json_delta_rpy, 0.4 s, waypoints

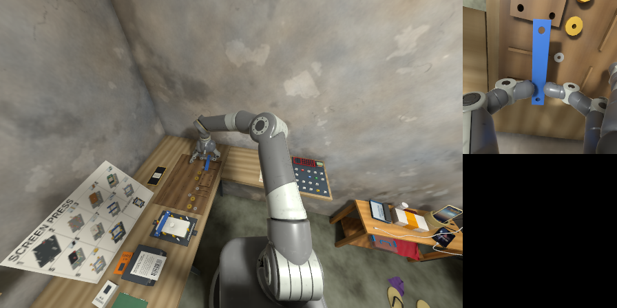R 675 273 64, 1 2 -100, 12 99 2, 12, tips 0 -20 158, 30 106 171, 0 15 160, -30 105 171. Base. Camera 19 153 831, 67 -3 -74, -5 -100 0

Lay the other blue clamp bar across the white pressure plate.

{"arm": {"position": {"x": -90.9, "y": 23.3, "z": 28.9}, "rotation": {"roll": -0.7, "pitch": 0.5, "yaw": 35.8}, "grip": 0.00, "thumb": {"thumb_x": 0.0, "thumb_y": 5.7, "thumb_z": -3.1}, "index": {"index_x": 0.0, "index_y": -5.3, "index_z": 2.9}, "middle": {"middle_x": 0.0, "middle_y": -9.3, "middle_z": -4.9}, "ring": {"ring_x": 0.0, "ring_y": -5.8, "ring_z": 3.2}}, "base": {"forward": -0.1, "left": 0.0, "turn_left": 0.0}}
